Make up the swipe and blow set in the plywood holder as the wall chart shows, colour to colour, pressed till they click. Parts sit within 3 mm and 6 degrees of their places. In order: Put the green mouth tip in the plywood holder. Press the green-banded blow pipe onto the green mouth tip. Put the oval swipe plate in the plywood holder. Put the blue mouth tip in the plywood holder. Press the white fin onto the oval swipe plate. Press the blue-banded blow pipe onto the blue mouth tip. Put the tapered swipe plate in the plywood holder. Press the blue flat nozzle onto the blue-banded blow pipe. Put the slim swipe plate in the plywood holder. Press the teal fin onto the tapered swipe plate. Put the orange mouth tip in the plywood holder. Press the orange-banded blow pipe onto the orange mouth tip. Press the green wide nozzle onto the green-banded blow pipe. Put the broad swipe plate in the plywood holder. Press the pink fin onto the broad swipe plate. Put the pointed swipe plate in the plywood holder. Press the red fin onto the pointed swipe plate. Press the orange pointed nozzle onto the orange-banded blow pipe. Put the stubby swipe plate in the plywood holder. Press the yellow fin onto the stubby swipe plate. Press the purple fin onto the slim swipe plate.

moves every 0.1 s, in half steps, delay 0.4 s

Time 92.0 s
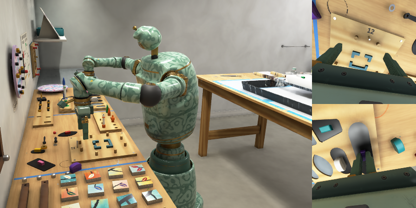C516 R392625735500600500468500595011e451575777 L429617539500600500460500592110e499567522

R502514498
R502518498
R502516500
R502514500
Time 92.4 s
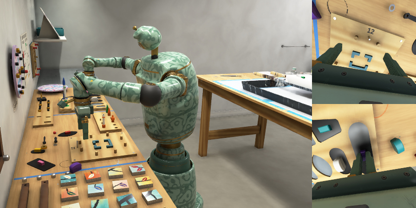C516 R392625735500600500468500595011e451575777 L429617539500600500460500592110e499567522

R502510500
R500508500
R500506500
hold
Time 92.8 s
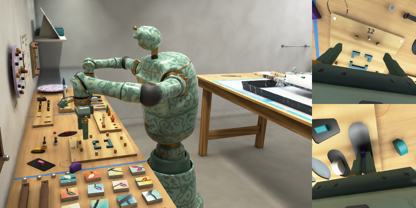C516 R393629735500600500468500595011e451575777 L429617539500600500460500592110e499567522

hold
R502500500500500500513
hold
hold
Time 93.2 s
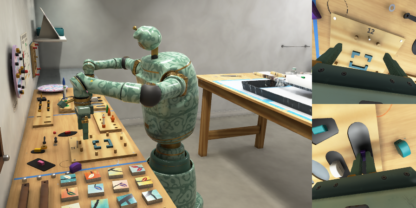C516 R393631735500600500468500595011e451575777 L429617539500600500460500592110e499567522

R500500500
R500496500500500500507
R501472504500498500500
R497448514500494500500
